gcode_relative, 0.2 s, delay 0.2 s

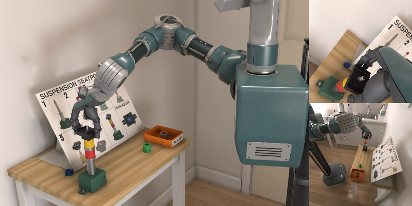R 556 -67 958, 0 -1 -100, 91 -41 0, 64, tips 15 7 124, 24 86 126, 6 87 126, -10 40 64, -21 39 58. Base. Camera 137 979 1469, 18 -92 -36, -98 -18 -3

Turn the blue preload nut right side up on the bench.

G91 G1 X0.1 Y-0.3 Z16.9 A0.0 B0.0 C0.0 S64.9
M100 (ring) 0.0 0.0 1.1
